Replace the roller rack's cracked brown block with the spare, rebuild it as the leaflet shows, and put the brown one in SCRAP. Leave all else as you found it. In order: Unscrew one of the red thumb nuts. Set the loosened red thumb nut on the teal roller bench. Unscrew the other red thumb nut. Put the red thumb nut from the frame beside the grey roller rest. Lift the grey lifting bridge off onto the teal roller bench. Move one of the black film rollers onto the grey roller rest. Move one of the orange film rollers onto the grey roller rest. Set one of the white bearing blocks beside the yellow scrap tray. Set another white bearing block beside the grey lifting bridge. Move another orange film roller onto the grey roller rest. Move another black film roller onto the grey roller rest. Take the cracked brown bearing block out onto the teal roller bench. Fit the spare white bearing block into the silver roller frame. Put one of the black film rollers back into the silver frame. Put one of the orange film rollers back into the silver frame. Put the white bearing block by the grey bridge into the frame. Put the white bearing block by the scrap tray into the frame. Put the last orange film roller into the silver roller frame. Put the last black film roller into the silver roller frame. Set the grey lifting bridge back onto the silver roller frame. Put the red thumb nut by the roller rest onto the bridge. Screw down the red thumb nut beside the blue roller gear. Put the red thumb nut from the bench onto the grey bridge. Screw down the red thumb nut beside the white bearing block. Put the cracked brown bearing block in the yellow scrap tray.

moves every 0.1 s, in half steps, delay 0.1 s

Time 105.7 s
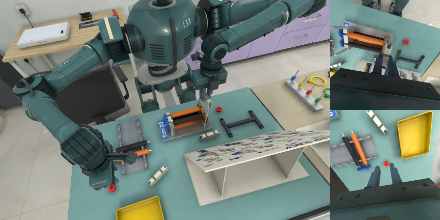C553 R453630284500600500524500403027e398584333 L533623356500600499596500530014e600552385

L579532529502428501500e557510562
L586558532500420500500
R500500500 L587568535500418500500
L587568535500418500500
L587570535500418500500
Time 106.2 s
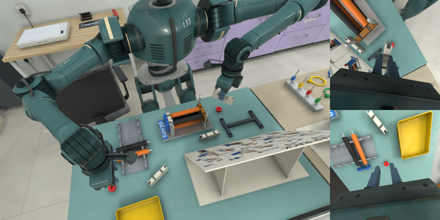C553 R453629284500600500524500403027e398584333 L555635364499600500555500584014e614556401

L587568535501420498500e545562577
L582564533501424498500e540574580
L575558528501430498500e532570579
L560546523500444500500
L543532517500460500500
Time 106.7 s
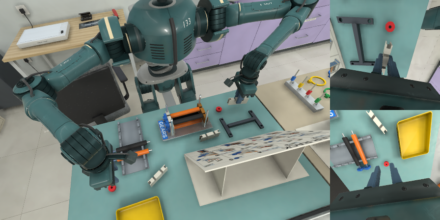C553 R453629284500600500524500403027e398584333 L576652372499600500488500599014e626574422

L523516508501480498500
hold
L500500500
hold
hold
hold
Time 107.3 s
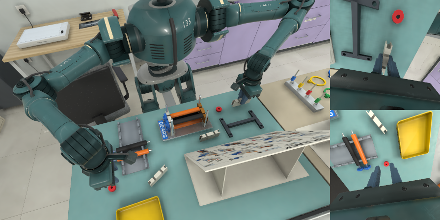C553 R453629284500600500524500403027e398584333 L581655374500600500475500597014e627577428

hold
L498518499
L498534499
L500532500
L501520498499498502516e502516501
Re498508499 L500510500e502512505
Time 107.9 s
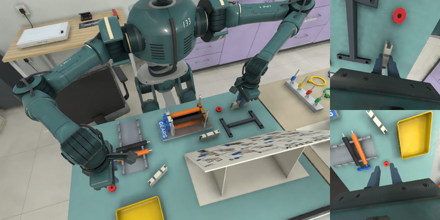C553 R453629283500600500524500403027e398584333 L580660374500600500475500597014e627579426

Le499508502
hold
hold
hold
hold
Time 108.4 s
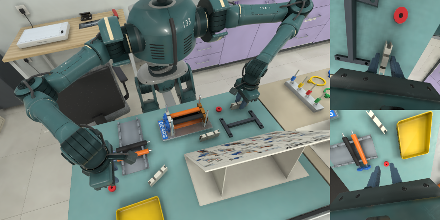C553 R453629284500600500524500403027e398585333 L580661374499600500474500597030e628581427

R523498525 L500474500
R547496552 L500446500
R570492579 L504422501
R580492591 L511408504500498500500
R587492596500498500500 L517406506500496500500
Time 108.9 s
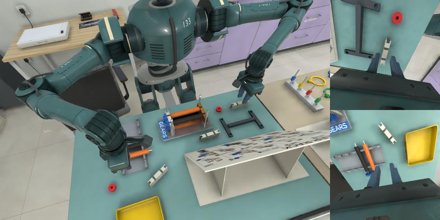C553 R464628296500600500524500403027e400585332 L581649374499600500474500597030e628579430

R589492598 L521414505501494498500
R590492599 L520432505501494498500
R589494599 L516454503
R589494597e580478471 L508478503502498501500
R589494597 L502492501e499490502
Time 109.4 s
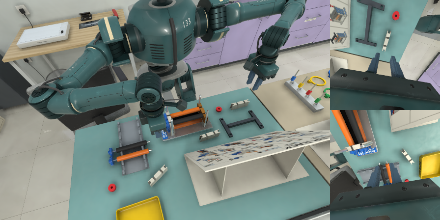C553 R489626322500600500524500403027e413585325 L586631375500600500470500596030e627576438

R589496597500498500500 L500500500500500500500
R587502596 L500500500
R583506590
R574506581
R557504562501500498500
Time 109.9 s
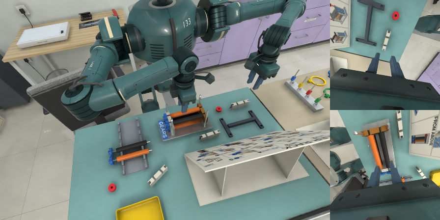C553 R512627347499600500525500403027e441581319 L586630375500600500470500595030e627575438

R538504543
R518502521
hold
R500500500
hold
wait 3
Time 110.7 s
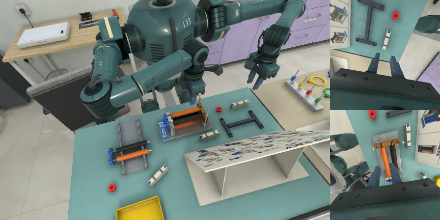C553 R519627355500600500525500403027e454580320 L586630375500600500470500595030e627575438

R500518500
R502538501
R502552501500502500500
R500554500
R500556500
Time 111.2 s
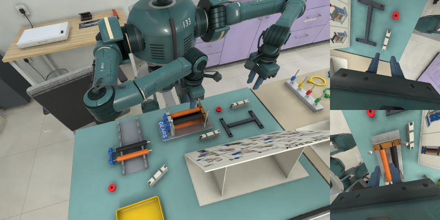C553 R519636355500600500525500403027e454584320 L586630375500600500470500595030e627575438

R500554500
R500544500
R500532500501500498488
R500518500
hold
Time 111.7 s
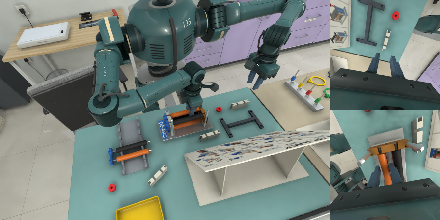C553 R519647355500600500524500403023e453591320 L586630375500600500470500595030e627575438

hold
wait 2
R500472500
R500442500
R500418500
R499408497499500502500
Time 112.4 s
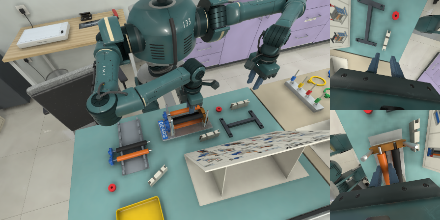C553 R519642355501600500524500403019e453589320 L586630375500600500470500595030e627575438

R493406491
R479416480
R451450453
R426488428
R412508417
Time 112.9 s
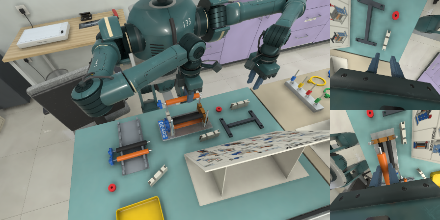C553 R514620350500600500525500403019e447578320 L586630375500600500470500595030e627575438

R413512415
R414514417
R416520418499502502500
R421540424
R426558428
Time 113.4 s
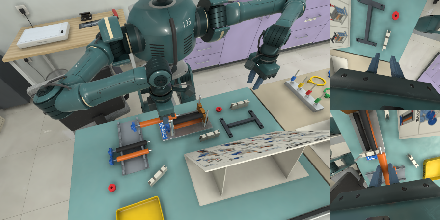C553 R491624328500600500524500403019e417583323 L586630375500600500470500595030e627575438

R430570433500500500500
R433574437
R440572441e457520527
R446564447e467512522
R457548460
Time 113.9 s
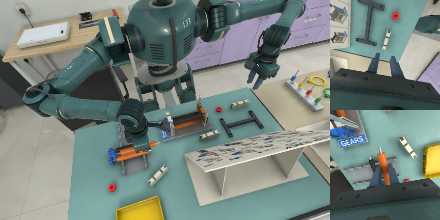C553 R472642310500600500524500403019e401591331 L586630375500600500470500595030e627575438

R470534471
R486516485
hold
R500500500
hold
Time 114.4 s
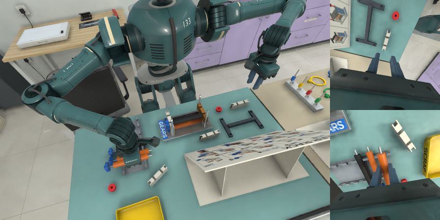C553 R465650303500600500524500403019e397593334 L586630375500600500470500595030e627575438

hold
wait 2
R502518501
R501538503
R501544503
R502538501
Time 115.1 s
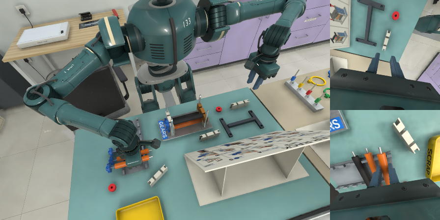C553 R465655303500600500524500403019e397594334 L586630375500600500470500595030e627575438

R502530501
R500524500500498500510
R500512500500498500508
R500504500500500500500
hold
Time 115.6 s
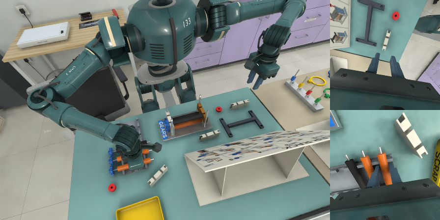C553 R465662303500600500524500403027e398597334 L586630375500600500470500595030e627575438

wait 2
R500472500
R501442503
R513420511
R531414526
R559422544
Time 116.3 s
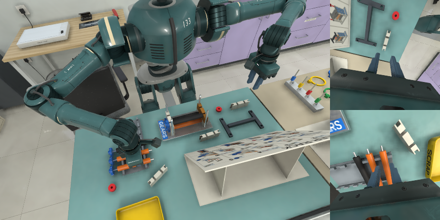C553 R466651304500600500524500403027e398594334 L586630375500600500470500595030e627575438

R579434559e552474465
R587438566
R586440568
R588446569
R590454569
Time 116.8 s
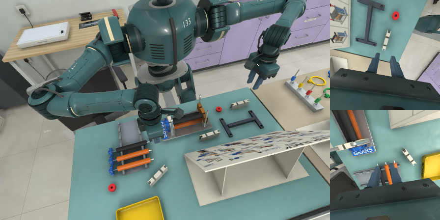C553 R486632319500600500524500403027e413587325 L586630375500600500470500595030e627575438

R595472573500500500500
R596492576
R591506572
R580508562
R560506546
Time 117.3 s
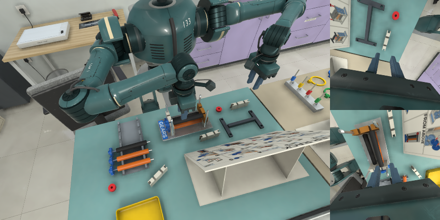C553 R512626339499600500524500403027e441583319 L586630375500600500470500595030e627575438

R542504532
R522502516
hold
R500500500
hold
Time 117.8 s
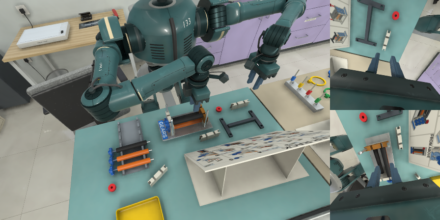C553 R521627346500600500524500403027e453583320 L586630375500600500470500595030e627575438

hold
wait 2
R500518500
R500538500
R500552500
R500554500
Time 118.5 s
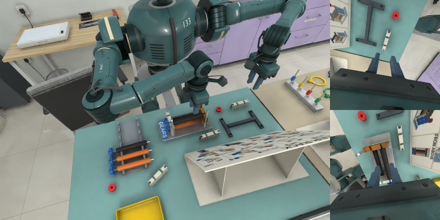C553 R522633346500600500524500403027e453586320 L586630375500600500470500595030e627575438

R500556500
R500554500
R500544500
R500530500500500500488
R500516500
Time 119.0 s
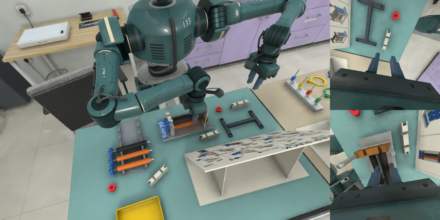C553 R521646346500600500524500403027e452593320 L586630375500600500470500595030e627575438

hold
hold
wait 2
R500472500
R501440498
R501414498
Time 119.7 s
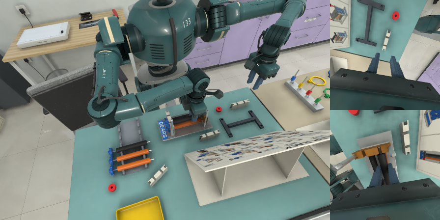C553 R521645346500600500524500403019e452593320 L586630375500600500470500595030e627575438

R496404499e501442498 Le500500500
R482404496
R459416490e462440500
R424456482500502500500e420456500
R392492475e382482504
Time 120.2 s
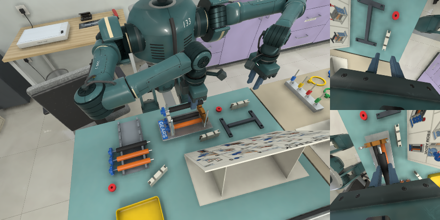C553 R517622345500600500524500403019e448579320 L586630375500600500470500595030e627575438

R376512474
R374516473
R380528473
R386544475
R400566478
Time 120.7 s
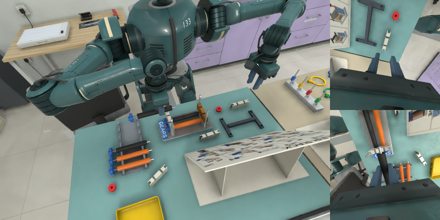C553 R486624338501600500523500403019e414580325 L586630375500600500470500595030e627575438

R411582482
R421586483
R429578486
R446560490
R462542493500500500500
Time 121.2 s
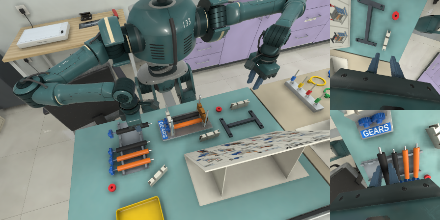C553 R463644333500600500523500403019e389590341 L586630375500600500470500595030e627575438

R480522495
hold
hold
hold
hold
hold
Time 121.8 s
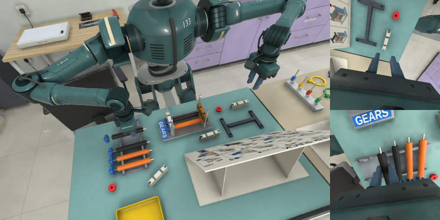C553 R458650332500600500523500403019e384591345 L586630375500600500470500595030e627575438

hold
R501518498
R501536498500498500500
R500542500
R499536502
R501528503
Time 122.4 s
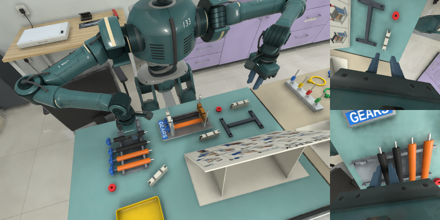C553 R458657332500600500524500403019e385593345 L586630375500600500470500595030e627575438

R500522500500500500510
R500512500500500500508
hold
hold
R500500500
hold
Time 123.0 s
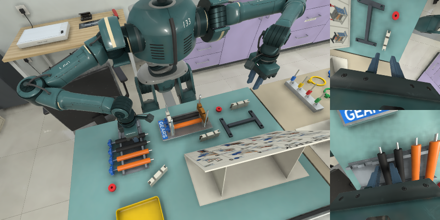C553 R458661332500600500524500403027e385594345 L586630375500600500470500595030e627575438

hold
R500476500
R502448501500500500503
R514426503500492500500
R531418509501480503500
R560424517499462502500
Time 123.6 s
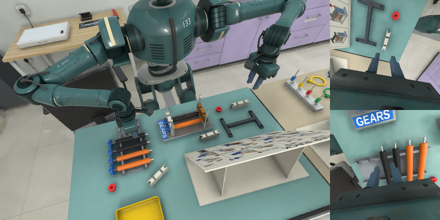C553 R460649333500600500528500404030e385592344 L586630375500600500470500595030e627575438

R587434524500448500500e584482428
R598440528502442501500e603476423
R600442528502440501500
R600446530500440500500
R601450531500440500500
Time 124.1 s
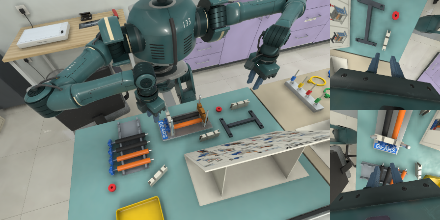C553 R484631339500600500571500429030e408586327 L586630375500600500470500595030e627575438

R608470531500436500500
R612492532500432500500
R615504534501432498500
R613506533501434498500
R606506530501438498500
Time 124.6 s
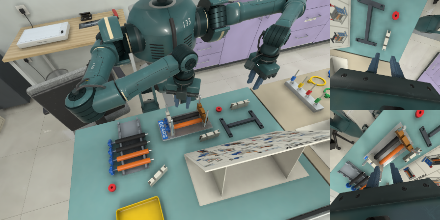C553 R513626348499600500598501482030e443583319 L586630375500600500470500595030e627575438

R593506526501444498500
R571506520501456498500
R550504513500470500500
R526502505500484500500
hold
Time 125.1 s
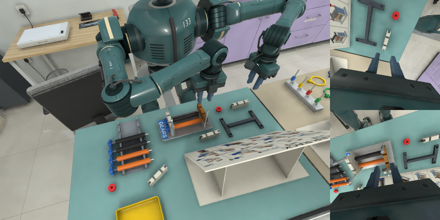C553 R533627354499600500597501523030e466583323 L586630375500600500470500595030e627575438

hold
hold
hold
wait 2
R499518502
R499538504499502497500
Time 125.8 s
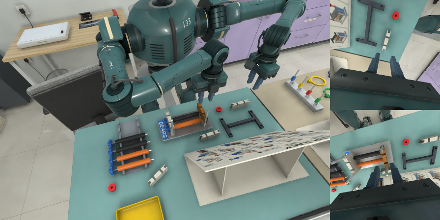C553 R533627353499600500597500524030e466583323 L586630375500600500470500595030e627575438

R499550504
R499556502500500500500
R499558502
R500556500
R500546500
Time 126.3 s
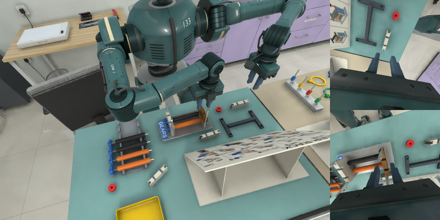C553 R533640354500600500597500524030e466590323 L586630375500600500470500595030e627575438

R500534500500500500480
R500518500
R500506500
hold
hold
